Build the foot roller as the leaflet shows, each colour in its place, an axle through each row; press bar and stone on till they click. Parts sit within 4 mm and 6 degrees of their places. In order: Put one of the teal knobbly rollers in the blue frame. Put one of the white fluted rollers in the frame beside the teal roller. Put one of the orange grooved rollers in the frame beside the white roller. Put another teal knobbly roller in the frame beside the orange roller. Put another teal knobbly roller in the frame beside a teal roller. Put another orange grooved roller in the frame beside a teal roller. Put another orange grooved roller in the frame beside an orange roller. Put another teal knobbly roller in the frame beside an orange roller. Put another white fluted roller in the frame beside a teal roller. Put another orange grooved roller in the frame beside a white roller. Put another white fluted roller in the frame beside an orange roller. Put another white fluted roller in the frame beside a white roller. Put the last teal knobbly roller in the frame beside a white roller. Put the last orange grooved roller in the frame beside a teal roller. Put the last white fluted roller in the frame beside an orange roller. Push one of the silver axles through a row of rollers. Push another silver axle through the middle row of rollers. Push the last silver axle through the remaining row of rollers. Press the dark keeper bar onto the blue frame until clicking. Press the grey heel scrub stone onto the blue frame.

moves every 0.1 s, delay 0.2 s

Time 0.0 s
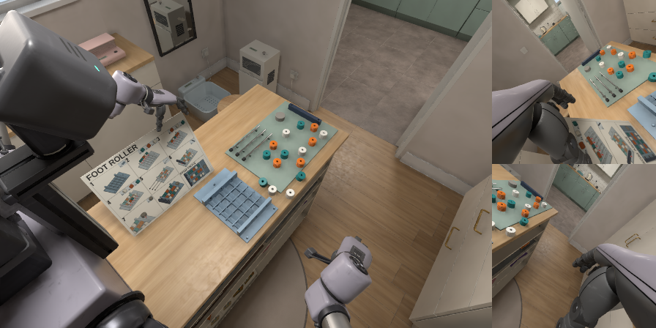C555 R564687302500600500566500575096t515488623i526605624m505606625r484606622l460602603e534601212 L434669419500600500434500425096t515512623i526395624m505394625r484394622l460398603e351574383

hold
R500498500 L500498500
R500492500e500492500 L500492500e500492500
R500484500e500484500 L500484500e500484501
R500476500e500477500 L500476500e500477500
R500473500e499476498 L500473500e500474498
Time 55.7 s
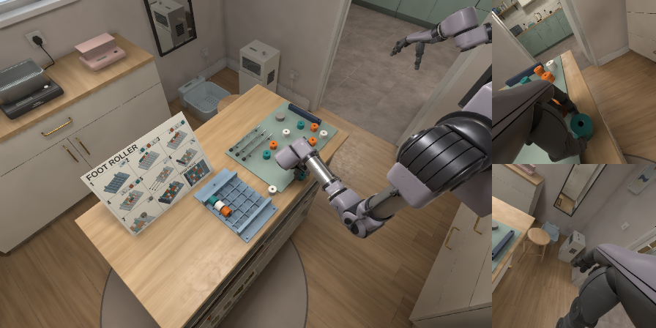C555 R665660496500600500450500586096t515488623i526605624m505606625r484606622l460602603e741573439 L559739408509599491444497417017t515476624i522432625m505457565r488459558l473461553e588685331

L478485500509500510500i499509498m500499498r500499499l500499499
L468486500513500513500
L462488501514500515500t501491498
L459493501515500516500i499509497
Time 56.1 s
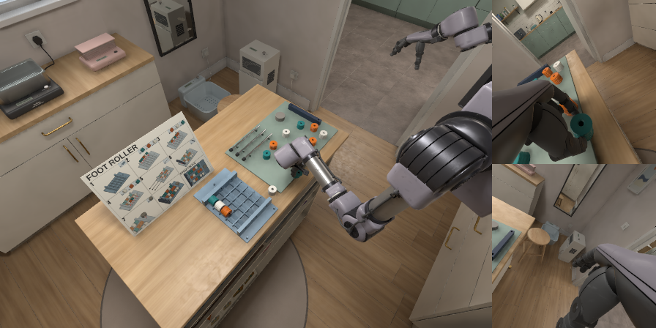C555 R665660496500600500450500586096t515488623i526605624m505606625r484606622l460602603e741573439 L550734408497600502444499417018t515476624i522432626m505455563r488457556l472460551e585685326

L460498502515500516500t501489498i499511497
L463501501514500515500t502489498
L466503501513500514500
L471504501511500512500
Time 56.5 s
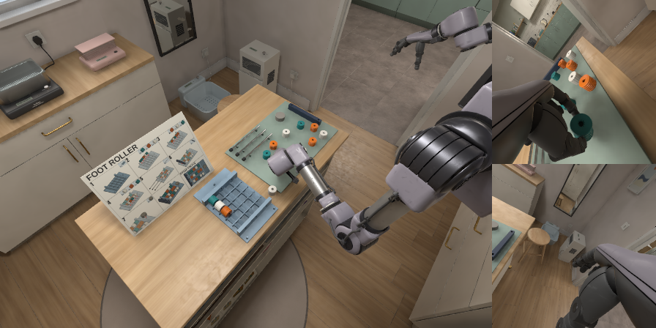C555 R665660496500600500450500586096t515488623i526605624m505606625r484606622l460602603e741573439 L531732410473593523444504417017t514476624i522432625m505455563r488457556l472460551e578684317

L476505501509499509500
L486509500505499505500
L496513499502500502500
L504513497
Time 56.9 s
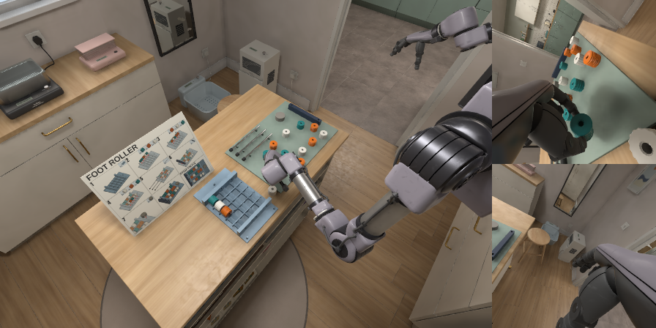C555 R664660496500600500450500586096t515488623i526605624m505606625r484606622l460602603e741573439 L523734410463587532444507418017t514476624i522432625m505455563r488457556l472460551e573683313

L507510495500500500500
L507508494496500496500
L506509495492500491500
L501506499487500486500
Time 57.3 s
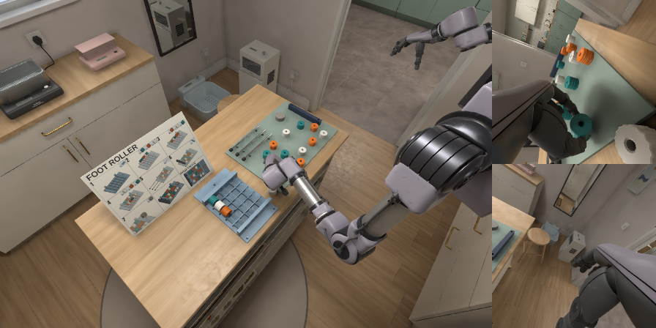C555 R665660496500600500450500586096t515488623i526605624m505606625r484606622l460602603e741573439 L525738409464588531444507418017t514476624i522432625m505455563r488457556l472460551e575684312

L499503500483500482500t505489498
L497503501482500480500
L497504502482500480500
L497504502481500480500
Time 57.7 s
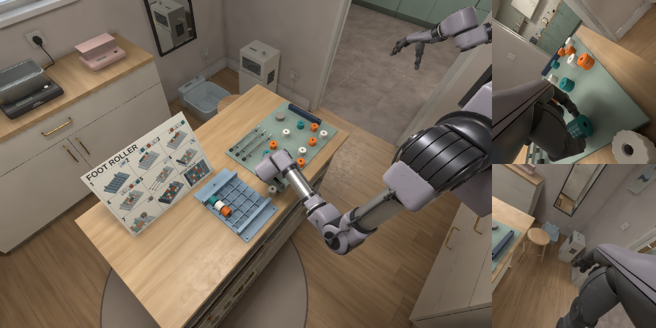C555 R664660496500600500450500586096t515488623i526605624m505606625r484606622l460602603e741573439 L525739409485598513445503417017t513476624i522432625m505455563r488457556l472460551e566682322

L498503501482500481500
L500496500488500487500
L500488497495500495500
L495480491500500501500t502491498i499509498
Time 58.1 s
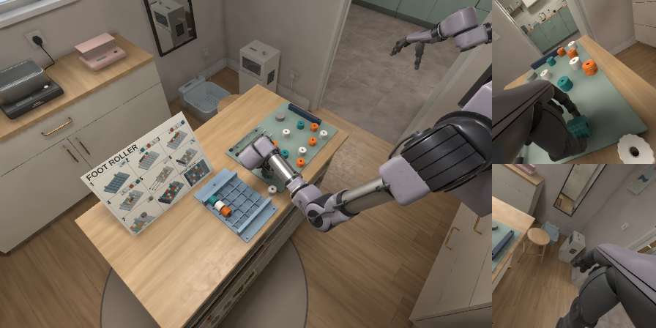C555 R664660496500600500450500586096t515488623i526605624m505606625r484606622l460602603e741573439 L525738408510599491445498417018t516476624i522432625m505455563r488457556l472460551e557678335

L488476483503499503500t501494499i499506499
L480477472505499505500t501495499i499505499m500500502r500500501l500500501
L475482463507500507500t501494499i499507498
L470489455508501509500t501492499i499508498m500500501
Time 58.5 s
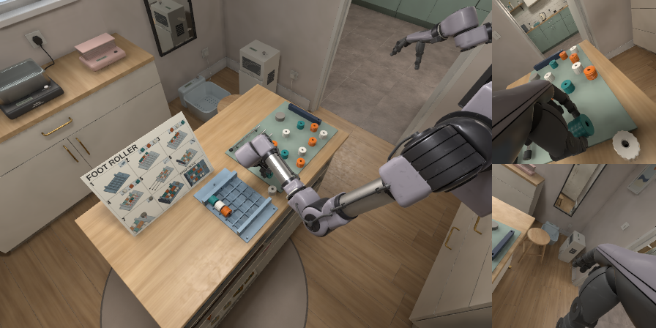C555 R665660496500600500450500586096t515488623i526605624m505606625r484606622l460602603e741573439 L520729402506600494445498416018t516476624i522431626m505455563r488457556l472460551e553678325

L468496452508500509500t501491498i499509497
L466499450509500509500t501489498i499510498m500500499r500500499l500500499
L466500451509500509500t501488497i499511497
L468501454508500509500t501490498i499510498m500500499
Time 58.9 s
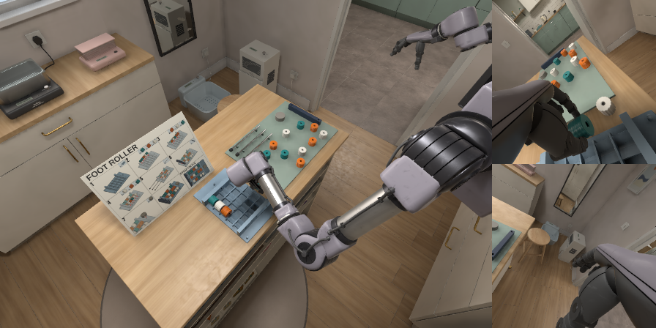C555 R665660496500600500450500586096t515488623i526605624m505606625r484606622l460602603e742573439 L507726384492600506445501416018t516477624i522432625m505455564r488457557l472460552e542667298

L471502459508500508500t502491498i499509498
L475504464507500507500t502495499i500505499
L477506466506500507500t501496499m500500501r500501502l500501501
L481508473504500505500m500500502l500501502
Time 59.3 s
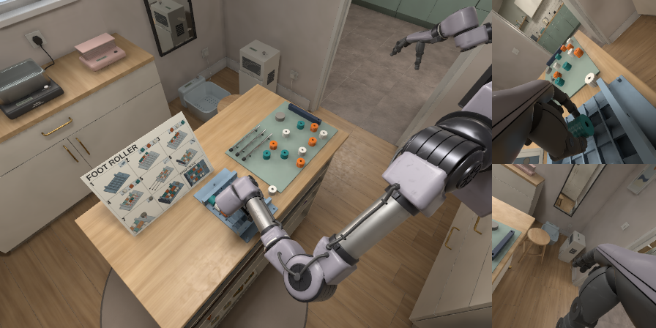C555 R664660496500600500450500586096t515488623i526605624m505606625r484606622l460602603e742573439 L494727366481597517445503417018t516476624i522432626m505455563r488457556l472460551e533649280

L485509479503500503500m500500503r500501502
L492506488
hold
hold
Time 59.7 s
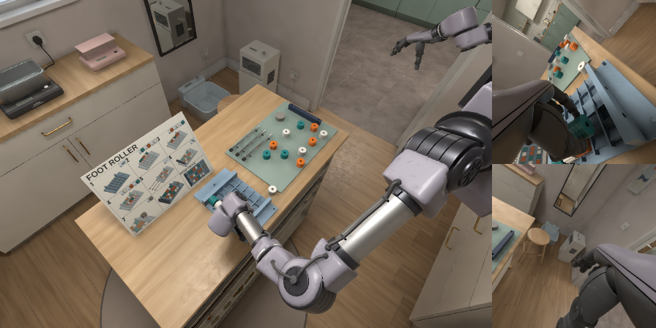C555 R665660496500600500450500586096t515488623i526605624m505606625r484606622l460602603e741573439 L488730357476595521445505417019t516477624i522432626m505455566r488458558l473461553e530643277

hold
L500508499503501504500
L501514498506501507500
L502515498505500506500
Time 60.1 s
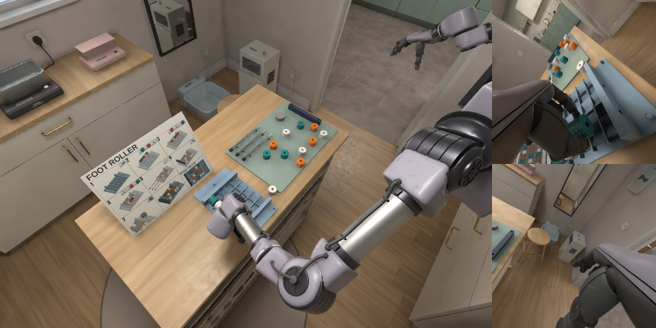C555 R664660496500600500450500586096t515488623i526605624m505606625r484606622l460602603e741573439 L488731357474594523444505417019t515477624i522432626m505455566r488458558l473461553e531643277

L501510499503500504500
L502504499
L503502497499500498500
L500500499494500493500
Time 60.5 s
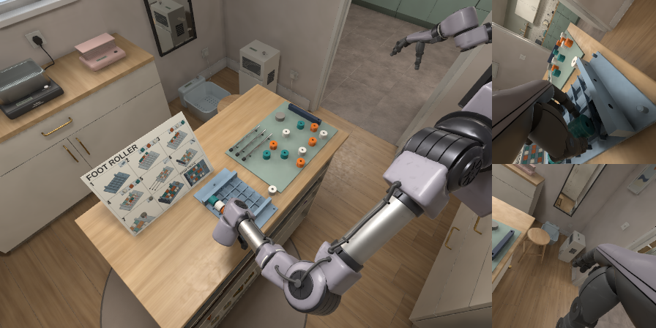C555 R665660496500600500450500586096t515488623i526605624m505606625r484606622l460602603e741573439 L488735357468591528443505418019t515477624i522432626m505455566r488458558l473461553e534646276

L497500503490500489500
L495501505488500488500
L495503504489500488500
L496504503493500492500
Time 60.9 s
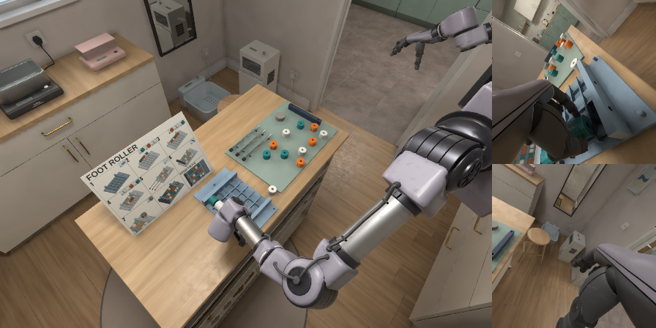C555 R665660496500600500450500586096t515488623i526605624m505606625r484606622l460602603e741573439 L488736357480597517444503417019t515477624i522432626m505455566r488458558l473461553e533650282

L498503502496500496500t501493499i500506498
L499502501t501495499i500505499r500500501
Ll500500501
Lt500495499
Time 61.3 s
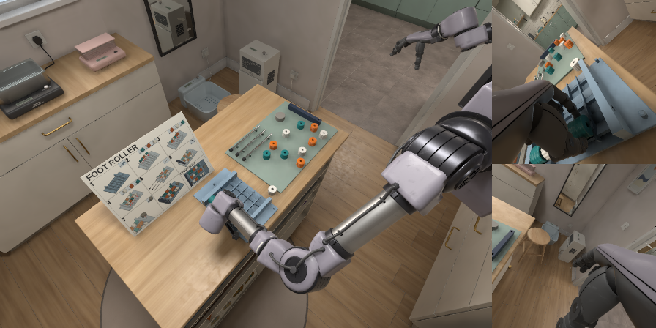C555 R665660496500600500450500586096t515488623i526605624m505606625r484606622l460602603e741573439 L487737358488599510444502417018t515477624i522432625m505455566r488458558l473461553e533655288

hold
hold
hold
hold
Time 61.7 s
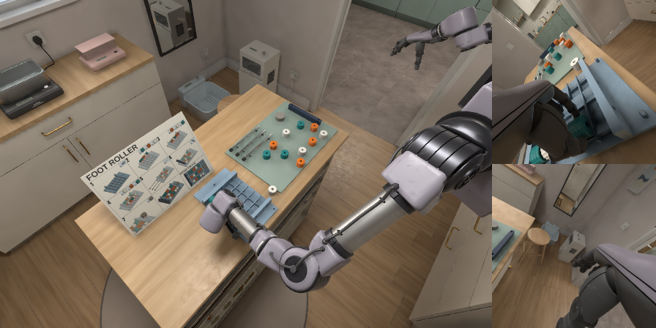C555 R665660496500600500450500586096t515488623i526605624m505606625r484606622l460602603e741573439 L487737358488599510444502417018t515477624i522432626m505455566r488458559l473461554e533655288

L499500500
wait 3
Lt501496500i500504499
Lt500499500i500501500
Lt500501500i500499500
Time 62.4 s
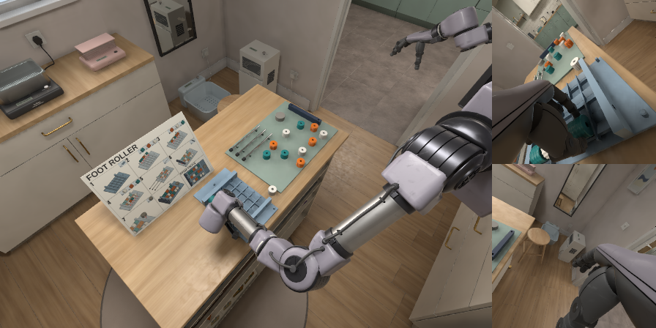C555 R665660496500600500450500586096t515488623i526605624m505606625r484606622l460602603e741573439 L487737358488599510444502417019t515477624i522432626m505455566r488458559l473461554e533655288

hold
Lt500501500i500499500
Lt500501500i500499500
Lt500503500i500497500
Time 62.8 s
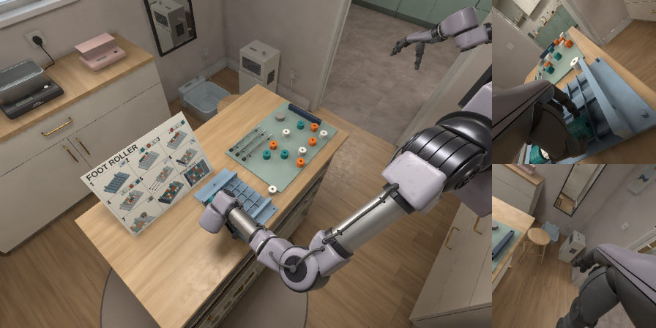C555 R665660496500600500450500586096t515488623i526605624m505606625r484606622l460602603e741573439 L487737358488599510444502417021t515478624i522430626m505455566r488458559l473461554e533655288

Lt500505500i500494500m500501502r500501502l500501502
Lt500504500m500501505r500501504l500501503
Lm500500505r500501505l500501504
Lm500500505r500501504l500501503
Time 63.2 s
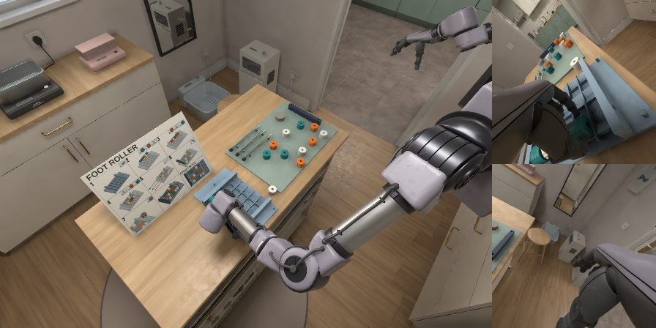C555 R665660496500600500450500586096t515488623i526605624m505606625r484606622l460602603e741573439 L487737358488599510444502417027t514483624i523425626m505456569r489459561l473462556e533655288

Lr500500503
Ll500500501
Lm500500501r500500501l500500501
hold
hold
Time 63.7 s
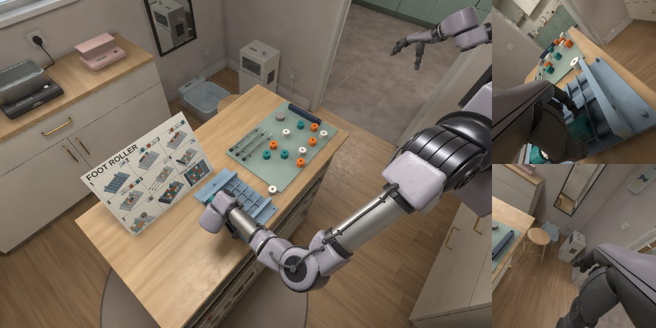C555 R665660496500600500450500586096t515488623i526605624m505606625r484606622l460602603e741573439 L487737358488599510444502417028t514483624i523424626m505456574r489460566l473463559e533655288

L503489504500500499500t500503500i500497500
L506479510499500498500i500496500
L513478522497500497500
L520486534496500495500t501502500
L527492545495500494500
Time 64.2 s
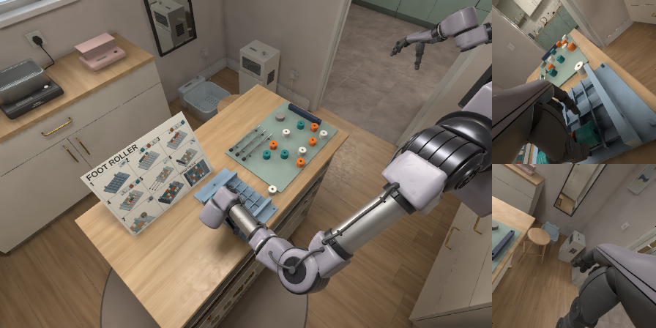C555 R664660496500600500450500586096t515488623i526605624m505606625r484606622l460602603e741573439 L490731362490599508444501417032t514486624i523421626m505456574r489460566l473463559e532653287

L528495549494500494500
L531497552494500493500
L532499553493500493500
L531499552493500493500
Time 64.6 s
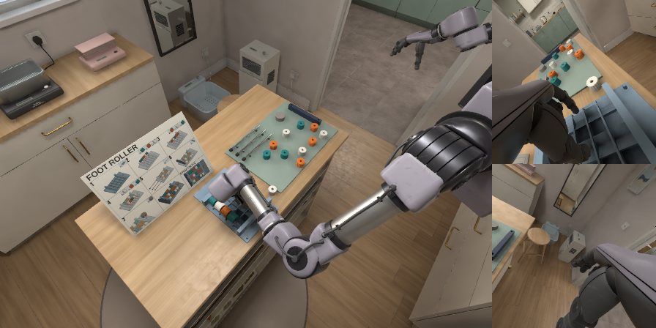C555 R665660496500600500450500586096t515488623i526605624m505606625r484606622l460602603e741573439 L502729381499600501444500417034t515487624i523420626m505456574r489460566l473463559e539666304

L532499554493500493500
L531500553494500493500
L531500553494500493500
L532500553493500493500
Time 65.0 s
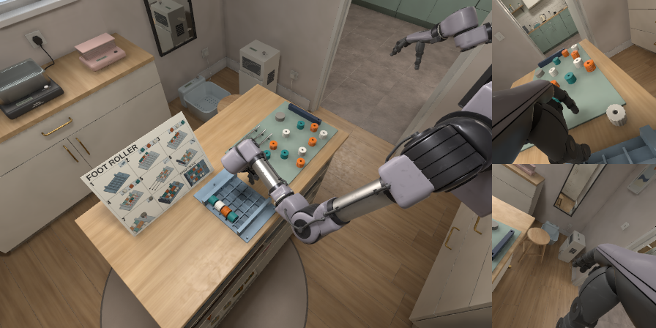C555 R665660496500600500450500586096t515488623i526605624m505606625r484606622l460602603e741573439 L515729402510599491444498417034t515487624i523420626m505456574r489460566l473463559e548675329

L530499551493500493500
L529500549494500494500
L526500544495500495500
L523500538496500495500
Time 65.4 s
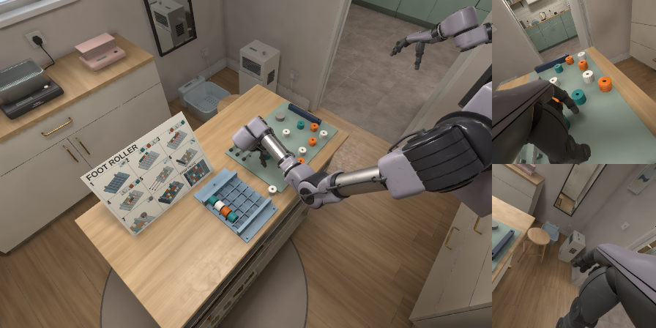C555 R665660496500600500450500586096t515488623i526605624m505606625r484606622l460602603e741573439 L528728424520596482444496417034t515487624i523420626m505456574r489460566l473463559e555671355

L520499535496500496500
L517500530497500497500
L515500525497500497500
L508500513
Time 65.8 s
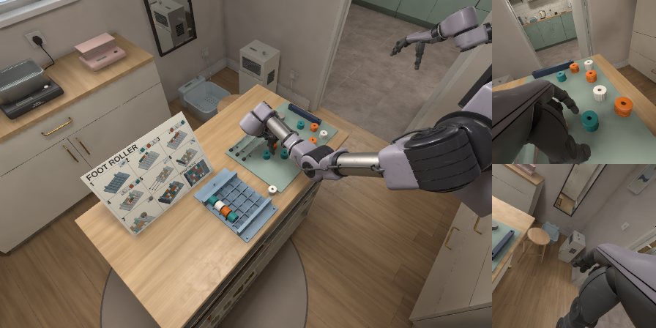C555 R665660496500600500450500586096t515488623i526605624m505606625r484606622l460602603e741573439 L537728438526594476443495418034t515487624i523420626m505456574r489460566l473463559e557663371

hold
hold
hold
L505507496
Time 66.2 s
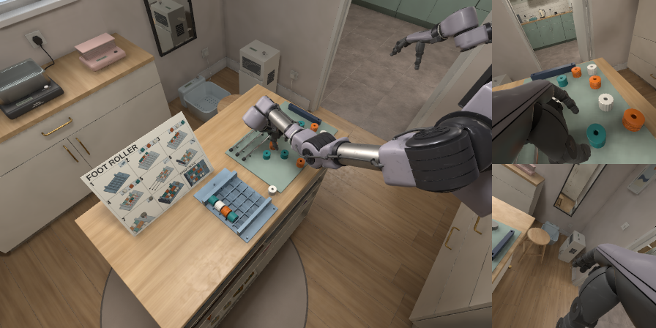C555 R665660496500600500450500586096t515488623i526605624m505606625r484606622l460602603e741573439 L539728441527593475443494418034t515487624i523420626m505456574r489460566l473463559e557659376

L510514491
L512520489
L508520492
L504519496
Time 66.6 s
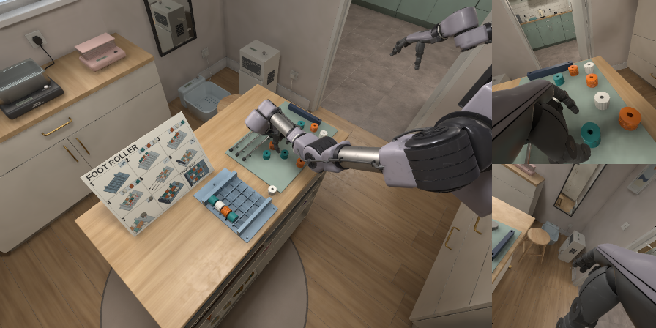C555 R665660496500600500450500586096t515488623i526605624m505606625r484606622l460602603e741573439 L542733439527593475443494418034t515487624i523420626m505456574r489460566l473463559e559663373

L502516499
L500509500501499500500
hold
L500501500500500500500
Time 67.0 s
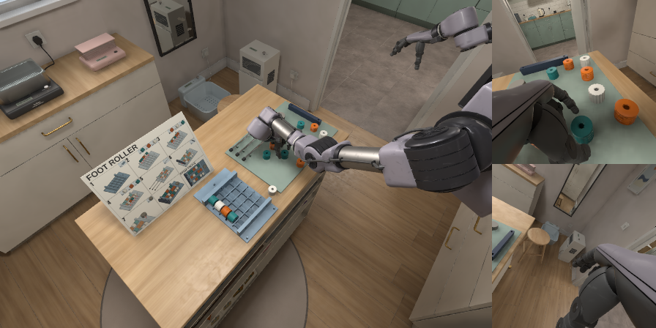C555 R664660496500600500450500586096t515488623i526605624m505606625r484606622l460602603e741573439 L543739438528593475444495418034t515487624i523420626m505456574r489460566l473463559e559662374

hold
hold
L500500499t500498500i500502500
Lt500494500i500506500
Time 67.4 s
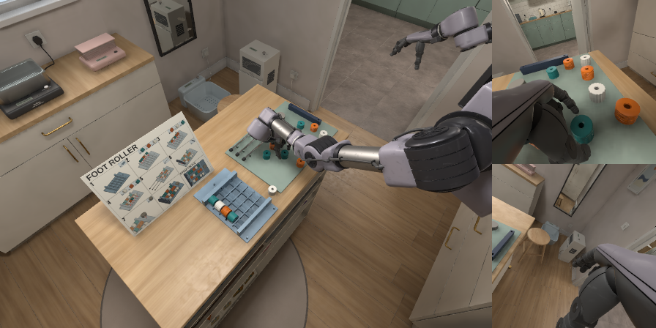C555 R665660496500600500450500586096t515488623i526605624m505606625r484606622l460602603e741573439 L543740438528593475444495417034t515487624i523420626m505456574r489460566l473463559e559661374

Lt500491500i499509500
Lt500489500i499510500
Lt500497500i500506500
Lt500497500i500504500
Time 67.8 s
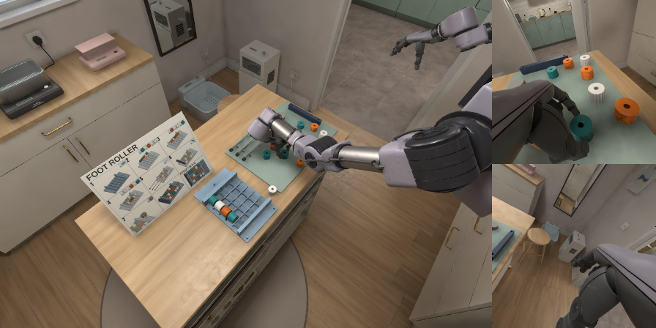C555 R665660496500600500450500586096t515488623i526605624m505606625r484606622l460602603e741573439 L543740437528593475444495418021t515479624i523429626m505456574r489460566l473463559e559661374

Lt500499500i500504499
Lt500493499i499508498m500500498r500500498l500500498
Lt500494499i499506498m500500497r500500497
Lt501492498i500507498m500500497r500500497l500500497
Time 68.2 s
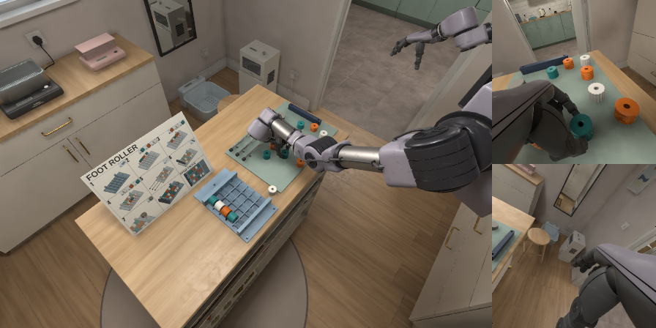C555 R665660496500600500450500586096t515488623i526605624m505606625r484606622l460602603e741573439 L543740437528593475444495417019t515478625i522432626m505456574r489460566l473463559e559661374

Lm500500497r500500497
Li499507499m500500497r500500497l500500498
Lt501492499m500500497r500500497l500500498
L500499500i499508498m500500497r500500497l500500498
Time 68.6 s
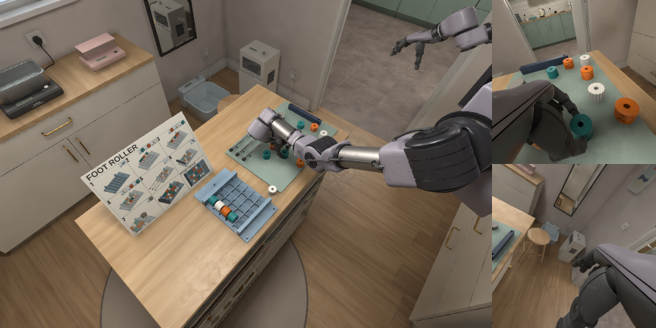C555 R665660496500600500450500586096t515488623i526605624m505606625r484606622l460602603e741573439 L543740437528593475444495417018t515477624i522432625m505456569r489460561l473463556e559661374

L500494500i499509498m500500497r500499498l500499498
L499489499501500501500m500500497r500499498l500499498
L496488493505500505500t502491498
L493489485509500510500m500499498r500499498l500499498
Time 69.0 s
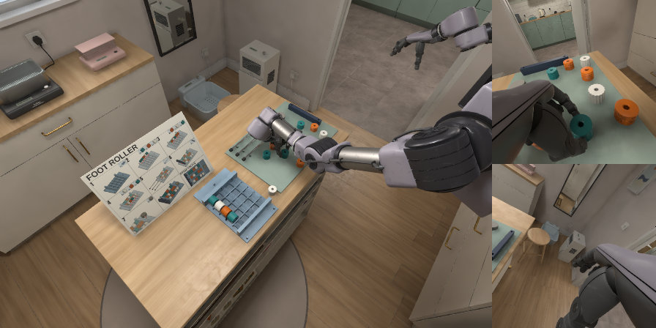C555 R664660496500600500450500586096t515488623i526605624m505606625r484606622l460602603e741573439 L543737437527593476444495417018t514477624i522433626m505456566r488459558l473462553e560663372

L492490478512500513500t502489498i499510497m500499498
L489490475515500516500t502488498i499512497r500499499l500499499
L487492472517499519500r500499499l500499499
L486496469517499520500
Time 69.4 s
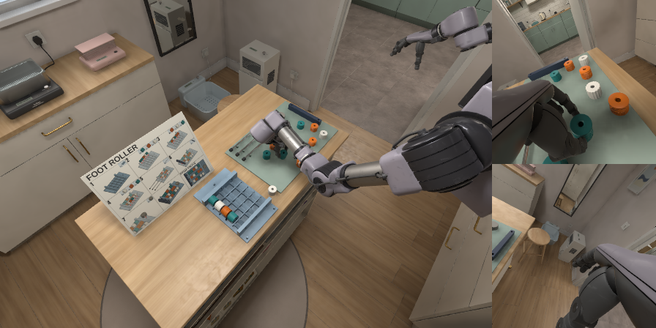C555 R665660496500600500450500586096t515488623i526605624m505606625r484606622l460602603e741573439 L539733431510599492444499417018t515477624i522433626m505455563r488458557l472461551e568677354

L486499469518500519500
L485502469518500520500
L486504470517500519500
L487504472516500518500
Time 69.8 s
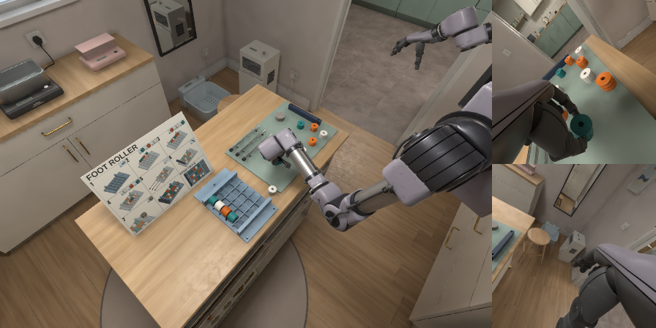C555 R664660496500600500450500586096t515488623i526605624m505606625r484606622l460602603e741573439 L532732419482597517445504417018t515477624i522433626m505455563r488457556l472460551e575684330

L489506477513500515500
L494510487508500509500
L499513496
L503512497
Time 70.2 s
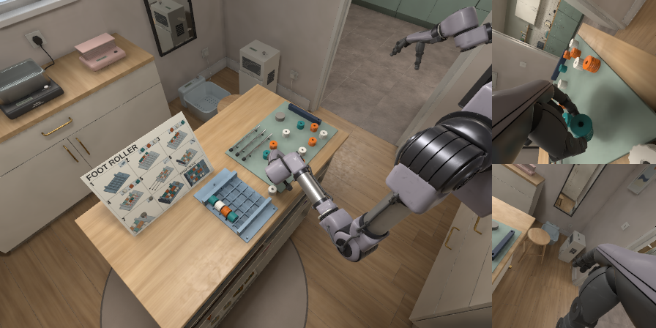C555 R665660496500600500450500586096t515488623i526605624m505606625r484606622l460602603e741573439 L527734410463587533444507418018t515477624i522433626m505455563r488457556l472460551e578684313

L507511494498500498500
L507508493495500495500
L504508496491500490500
L500505500486500484500
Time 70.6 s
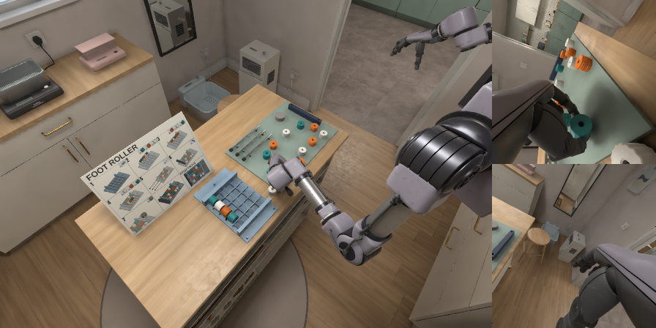C555 R665660496500600500450500586096t515488623i526605624m505606625r484606622l460602603e741573439 L529738408465588531444507418017t514476624i522433626m505455563r488457556l472460551e579684312

L498504502482500480500t505490498i499511497
L497504502480500478500
L497504502479500477500
L497504502479500477500
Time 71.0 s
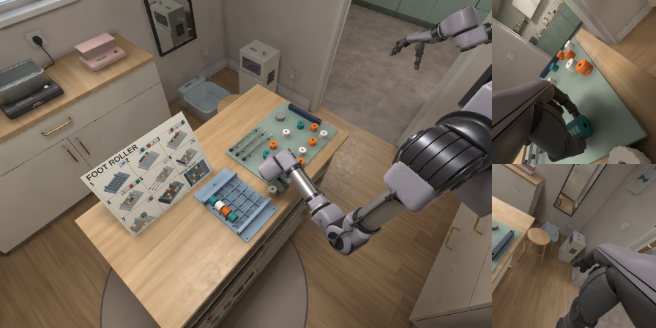C555 R664660496500600500450500586096t515488623i526605624m505606625r484606622l460602603e741573439 L529739409488599511445503416018t513477624i522433626m505455563r488457556l472460551e569683322

L499502501482500480500
L500494500489500488500
L499486497
L494477489500500501500t502489498i499508498
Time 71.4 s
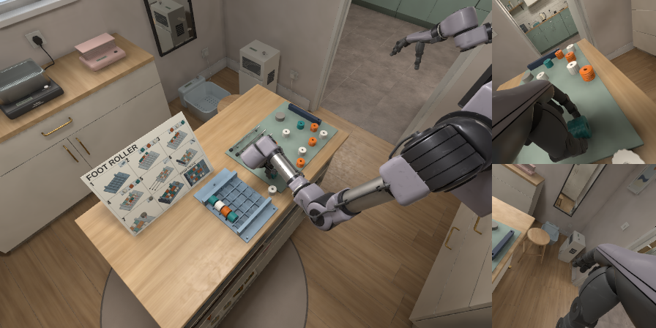C555 R664660496500600500450500586096t515488623i526605624m505606625r484606622l460602603e741573439 L529738409514598488445498417019t516478624i522433626m505455563r488457556l472460551e559679336

L487473480502500503500t501493499i499505499l500500501
L480475468504500504500t501492499m500500502r500500502
L475480459505500504500t501491498i499507498
L470489451505500505500t501490498i499509497m500500501r500500501
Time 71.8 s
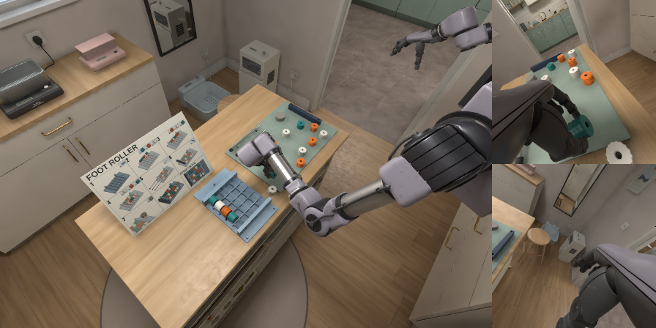C555 R665659496500600500450500586096t515488623i526605624m505606625r484606622l460602603e741573439 L525728401510599491445498416019t516478624i522432626m505455563r488457556l472460551e554678325

L469497448505500506500t501489498i499511497m500500499r500500499
L467500445506500506500t501490498
L467500445506500506500t501491498i499509498l500500499
L469500449506500506500
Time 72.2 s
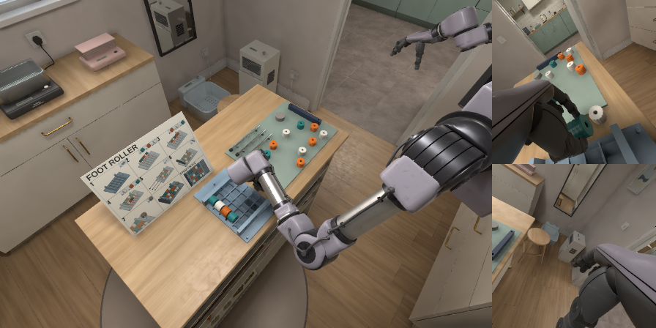C555 R665660496500600500450500586096t515488623i526605624m505606625r484606622l460602603e742573439 L510726377501600499445500416018t515477624i522432626m505455564r488457556l472460552e542667298

L473501456505500505500t501493499i499507499
L475504460504500504500t501495499i499506498m500500501r500500501l500500501
L478506465504500504500m500500502r500501502l500501502
L482509471503500503500
